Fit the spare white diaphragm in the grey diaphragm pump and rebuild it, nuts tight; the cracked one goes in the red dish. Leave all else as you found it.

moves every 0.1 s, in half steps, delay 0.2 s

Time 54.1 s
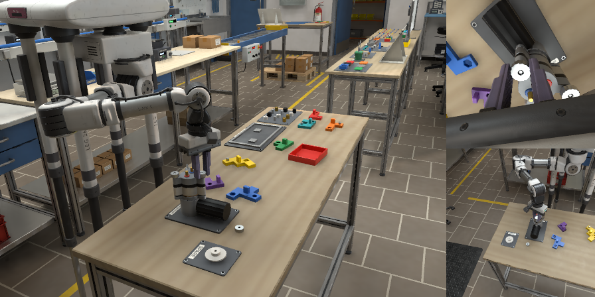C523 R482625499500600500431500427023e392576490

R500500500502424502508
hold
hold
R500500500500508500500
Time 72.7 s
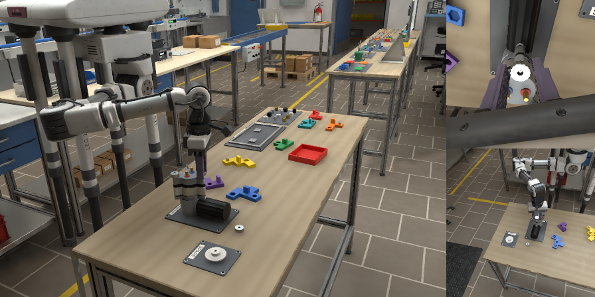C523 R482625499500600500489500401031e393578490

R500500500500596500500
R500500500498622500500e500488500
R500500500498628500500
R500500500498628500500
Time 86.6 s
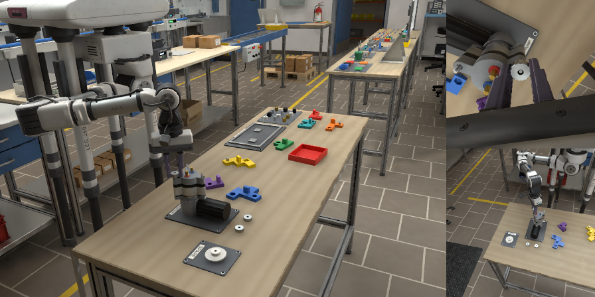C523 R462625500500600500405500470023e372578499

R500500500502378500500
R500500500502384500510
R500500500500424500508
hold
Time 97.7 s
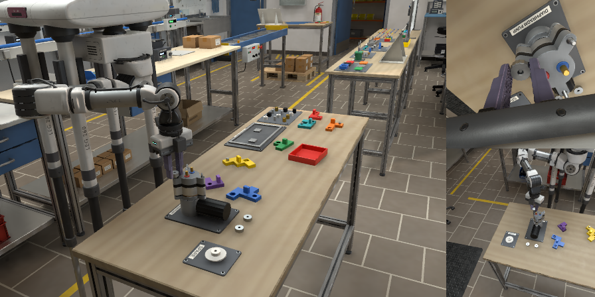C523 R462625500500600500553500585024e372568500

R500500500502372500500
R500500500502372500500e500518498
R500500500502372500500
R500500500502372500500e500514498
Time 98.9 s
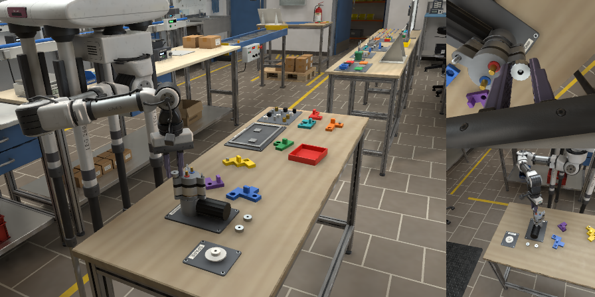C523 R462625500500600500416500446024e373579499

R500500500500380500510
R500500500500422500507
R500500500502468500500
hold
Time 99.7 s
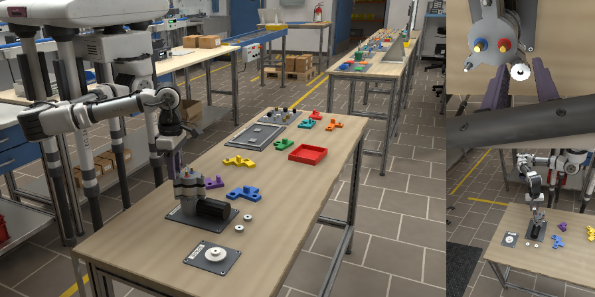C523 R462625500500600500468500405031e373581499

R502498500500628500500
R500498500498628500500e496454504
R500502500498628500500
R500502500498628500500e494476504
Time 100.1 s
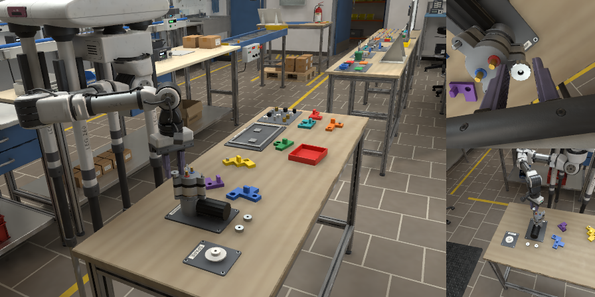C523 R463625500500600500411500454031e372573499

R500500500500628498500
R500498500500628500500e496474504
R500498500500628500500
R500500500498628500500
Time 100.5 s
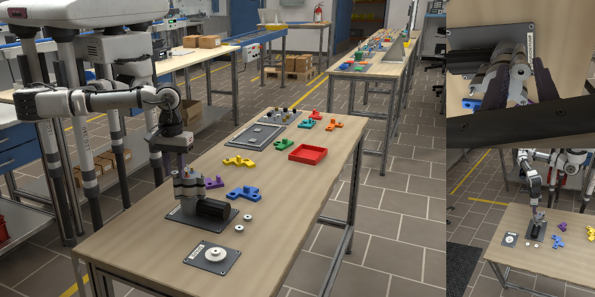C523 R462625500500600500409500541031e372569500

R500502500498628500500
R500500500498628500500
R500500500500628500500
R500500500500628500500
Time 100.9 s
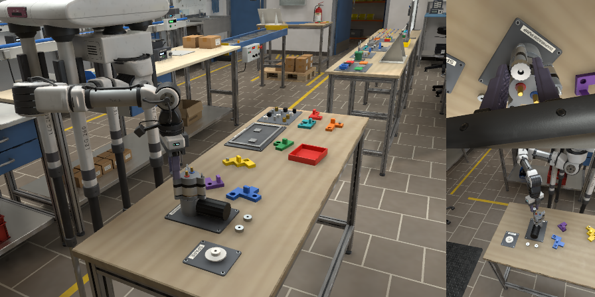C523 R462625500500600500475500597031e372565501

R500500500500628500500e500476504
R500500500498628500500
R500500500498628500500e502468506
R500500500498628500500
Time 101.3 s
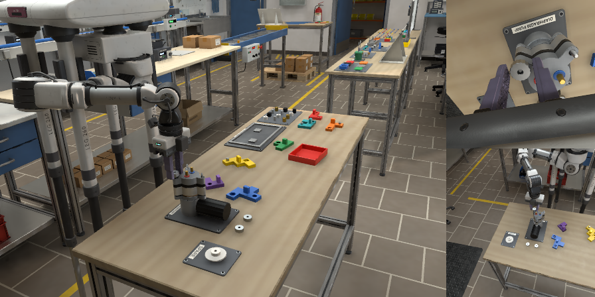C523 R462625500500600500560500580031e372562501

R500500500498628498500e504468508
R500500500500628498500e502464510
R500498500500628498500
R500498500500628500500
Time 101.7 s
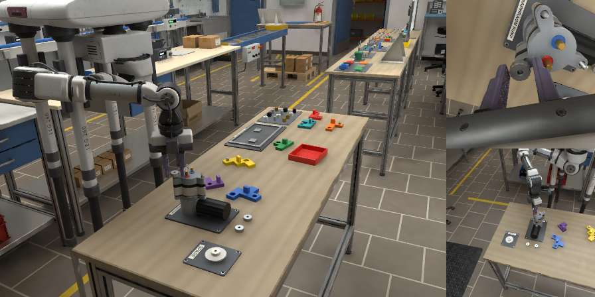C523 R462625500500600500600500491031e373553503

R500500500500620500489e508466508
R500500500498578500500
R500500500498532500500
hold
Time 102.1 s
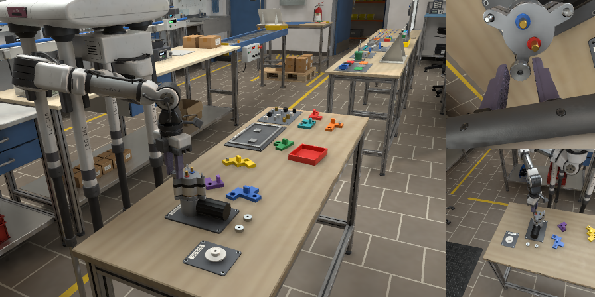C523 R462625500500600500568500426030e374549504

hold
hold
R502500500502450500500
R502500500502400500500
R502500500502374500500e490534492
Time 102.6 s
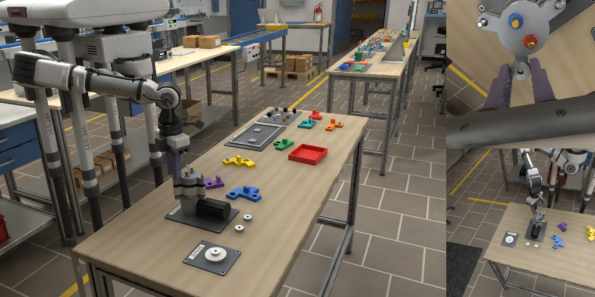C523 R462625500500600499563500422025e374547504

R502500500502372500500
R502500500502372500500
R502500500502372500500e496534492
R500500500502372500500
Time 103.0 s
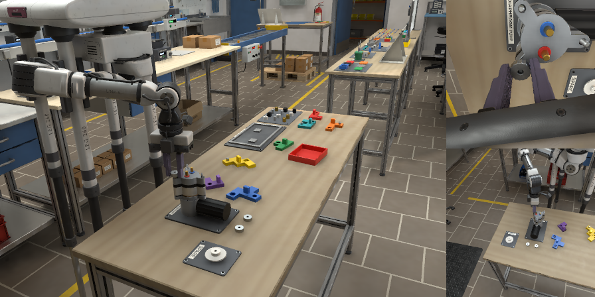C523 R462625500500600500599500488025e373553503

R500500500502370500500e500530494
R500500500502370500500
R500500500502372500500e498522496
R500500500500374500500
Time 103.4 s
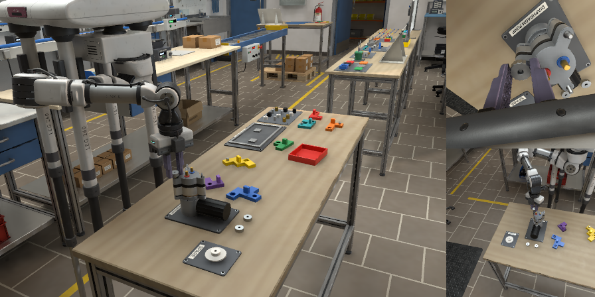C523 R462625500500600500571500570025e372560501

R500500500502372500500
R500500500502372500500e500526496
R500500500502372500500
R500500500502372500500e504520496
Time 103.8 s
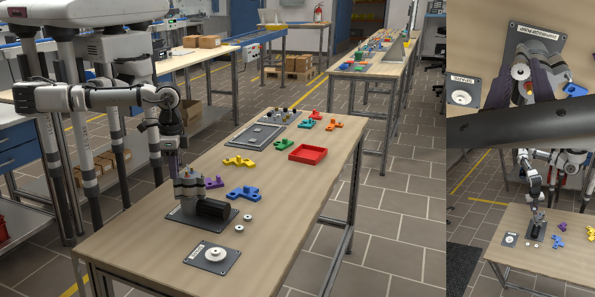C523 R462625500500600500490500599025e372566500

R500500500502372500500
R500500500502372500500e500518498
R500500500500372500500
R500500500500374500500e504518498
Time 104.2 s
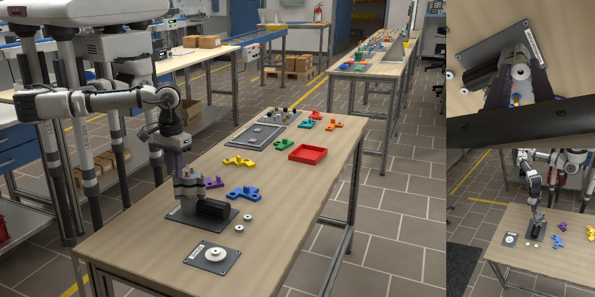C523 R462625500500600500416500554025e372570500

R500500500502374500500
R500500500502372500500e504516498
R500500500502372500500
R500500500500372500500e502514498
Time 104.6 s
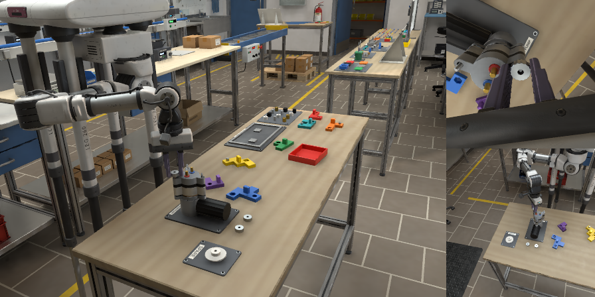C523 R462624500500600500409500458025e372575499

R500500500500380500510
R500500500502422500506
R502500500502468500500
R500500500500494500500
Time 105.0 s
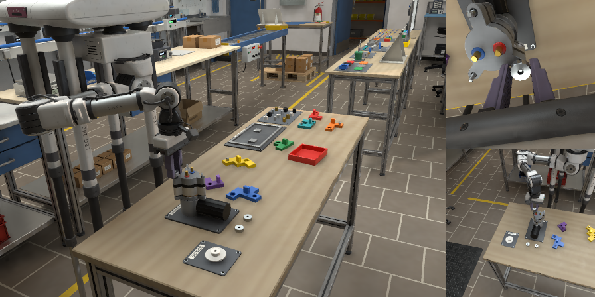C523 R462624500500600500464500407025e373578499

hold
R500500500
R500500500500508500500e500490500
R500500500500550500500e500488500
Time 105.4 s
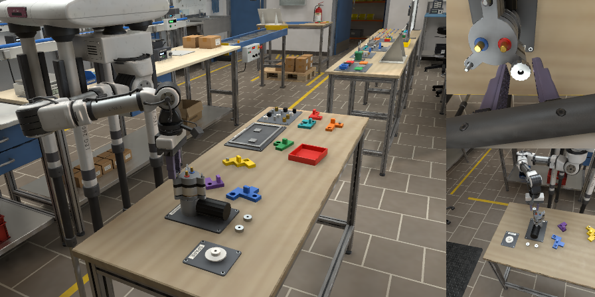C523 R462624500500600500478500402031e373579499

R500500500500596500500
R500500500500622500500e498482502
R500500500498628500500
R500500500498628500500
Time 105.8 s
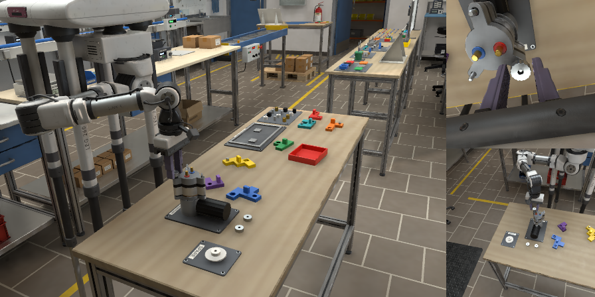C523 R462624500500600500447500415031e373577499

R500500500498628500500e496480502
R500502500500628500500
R500500500500628500500e498480502
R500500500498628500500
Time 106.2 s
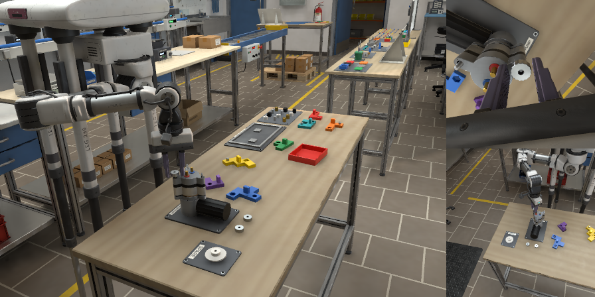C523 R462625500500600500401500488031e372573499

R500498500498628500500e496474504
R500500500498628500500
R500500500500628500500e498476504
R500500500500628500500
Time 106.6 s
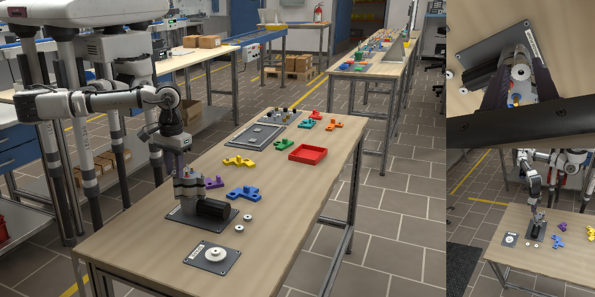C523 R462625500500600500429500570031e372569500

R500500500498628500500e498474504
R500500500498628500500
R500500500498628500500e498468506
R500500500500628498500
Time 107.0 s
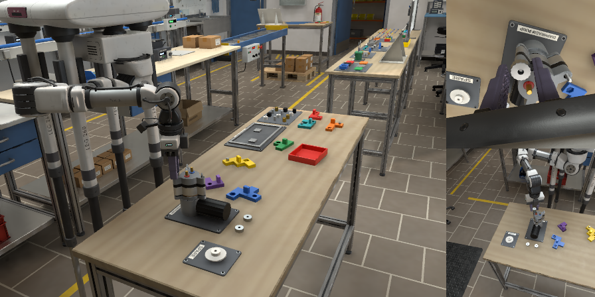C523 R462625500500600500510500599031e372564501

R500500500498628498500e498468508
R500500500500628500500
R500500500500628500500e506466506
R502500500500628500500
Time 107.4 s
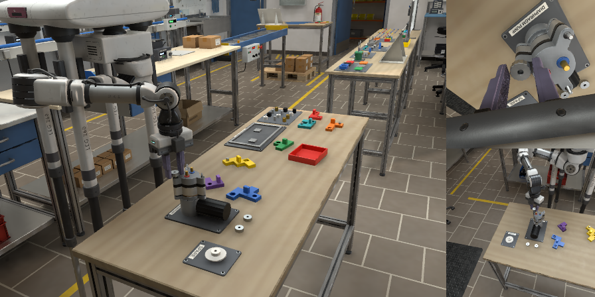C523 R462625500500600500584500554031e372559502

R500498500498628500500e508464508
R500500500498628500500
R500500500498620500489e504462510
R500500500500578498500
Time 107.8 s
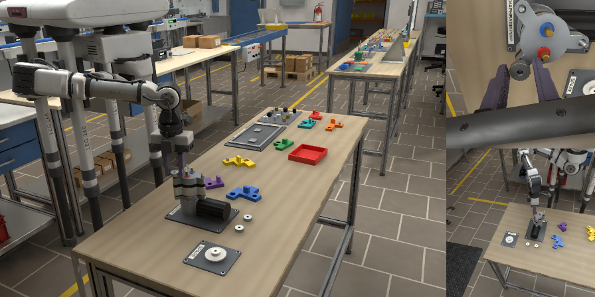C523 R463625500500600500595500467031e373552503

R500498500500532500500
hold
R500500500500500500500
hold
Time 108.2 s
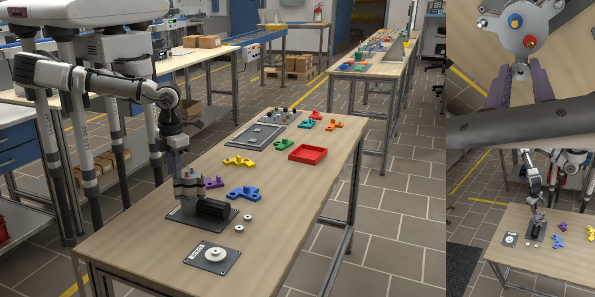C523 R462625500500600500562500421025e374547504

hold
R500500500500450500500
R500500500500402500500e496530492
R500500500502376500500
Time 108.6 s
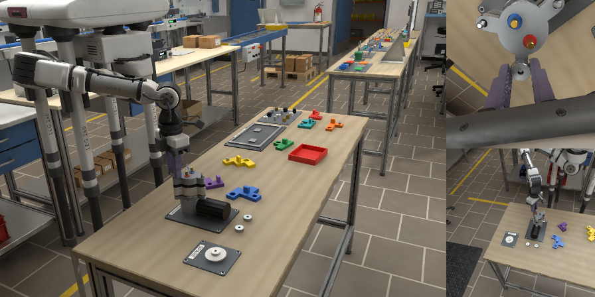C523 R462625500500600500563500422024e374548504

R500500500502374500500e496534492
R502500500502374500500
R502500500502374500500e496526494
R502500500502374500500
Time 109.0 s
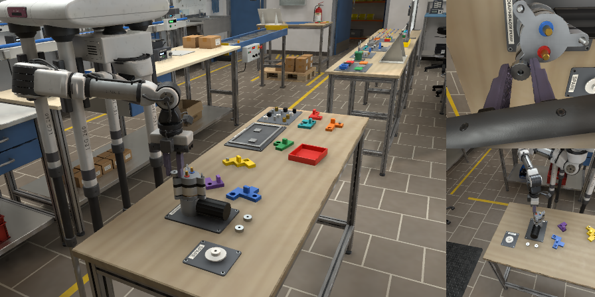C523 R462624500500600500599500486024e372554503

R500500500500372500500
R500500500500372500500e500532494
R502500500502374500500
R502500500502374500500e504524494
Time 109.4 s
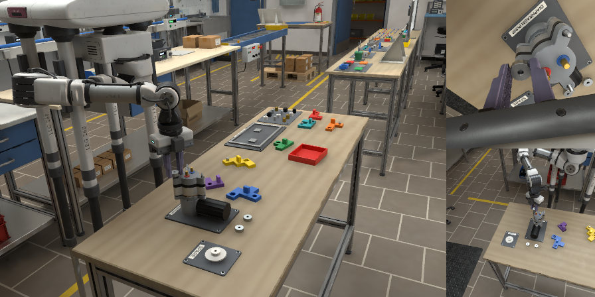C523 R462624500500600500565500576024e372562501

R502500500502374500500
R502500500502374500500e500520496
R502500500502374500500
R500500500502372500500e498518498
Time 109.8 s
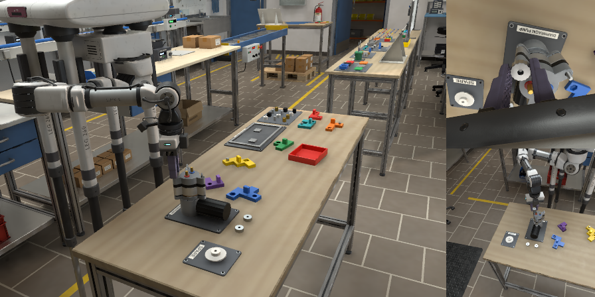C523 R462624500500600500494500600024e372566500

R500500500502372500500
R500500500502374500500e498518498
R500500500502374500500
R500500500502374500500
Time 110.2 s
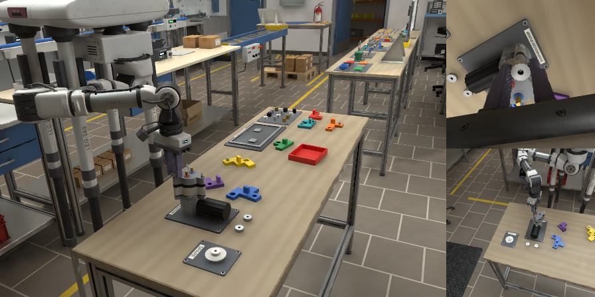C523 R462624500500600500419500558024e372570500

R500500500502372500500e502518498
R500500500500374500500
R502500500500374500500e500512498
R502500500500374500500
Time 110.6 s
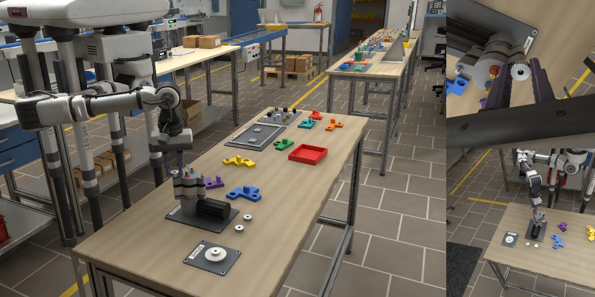C523 R462624500500600501404500474024e372575499

R500500500502380500500
R500498500502422500500e500506498
R500494500500468500500
hold
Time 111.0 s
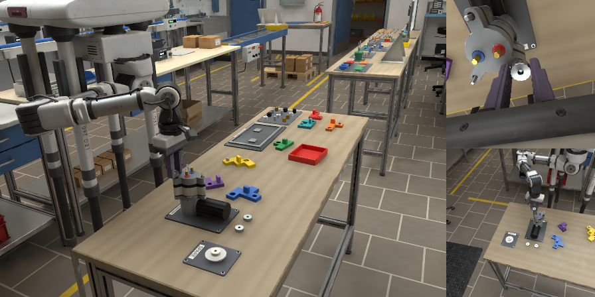C523 R462624500500600500458500409024e373578499

hold
hold
R500486500
R500470500
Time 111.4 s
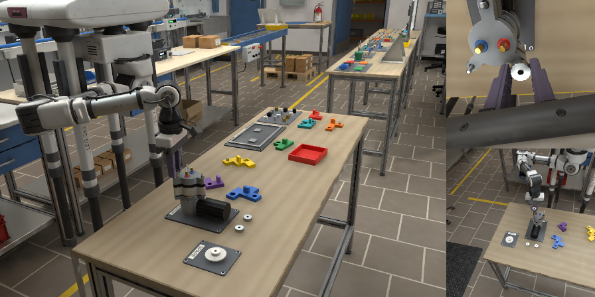C523 R462624500500600500471500404024e373577499

R506456500500506500500
R518456502500512500500
R550466501500526500500
R580482501500540500500e581468461
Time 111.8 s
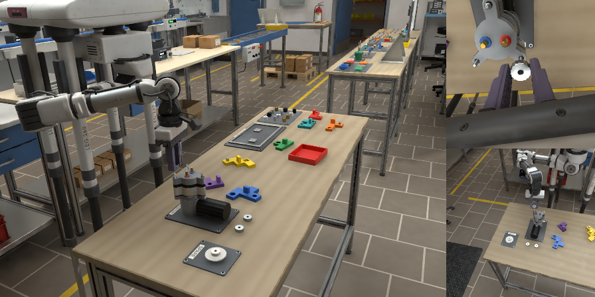C523 R463617500500600500469500405024e373575499

R606504504500556500500e603468456
R618522504500568500500e615476460
R620538506500578500500e619492466
R618548504498582500500e618500474
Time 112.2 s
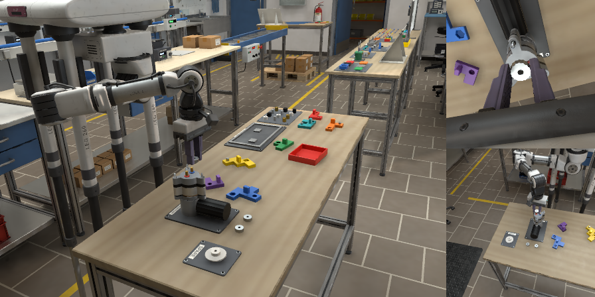C523 R483616501499600500436500423024e394568489

R614560504498586498500e612512482
R608572504498586498500e604526488
R600582504498586498500e596536494
R588594505498582500500e590540501
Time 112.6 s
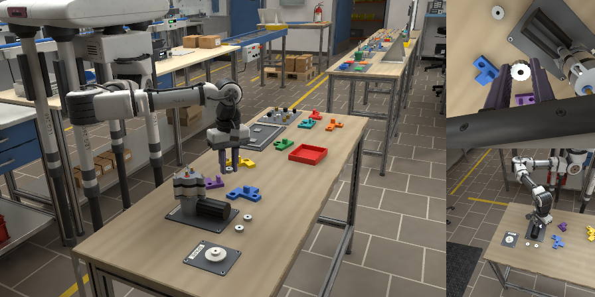C523 R504625502499600501406500465024e412568486

R570602503498572500500
R552600501498560498500
R530586502498546498500
R512568500498530498500
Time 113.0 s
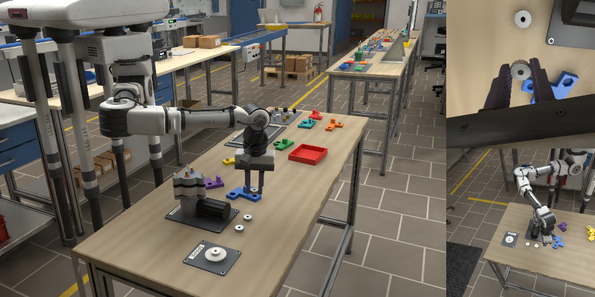C523 R521644502499600501402499518024e431576486

R504546500500516500500e504518502
R500532500500506500510e504510502
R500514500500502500508
hold
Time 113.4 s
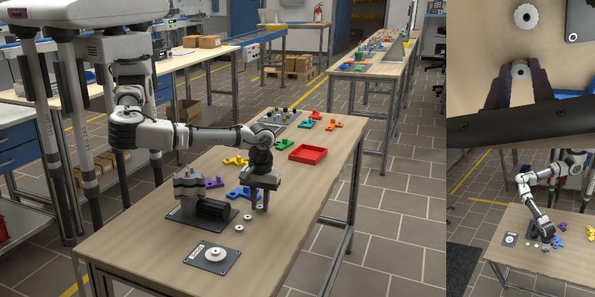C523 R524656502500600500407500537024e435584486

R500502500
hold
hold
hold
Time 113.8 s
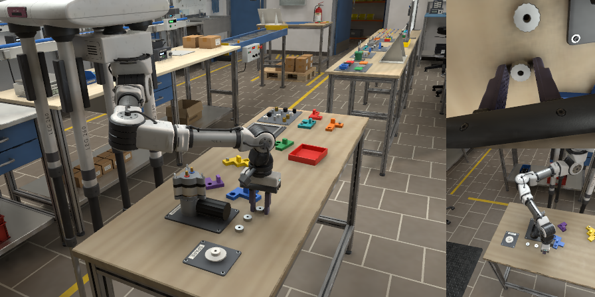C523 R524658502500600500407500537032e436585486

hold
R500482500
R498462500500502500540
R488442500500514500540
R476430500500530500540
R450418501498554500540
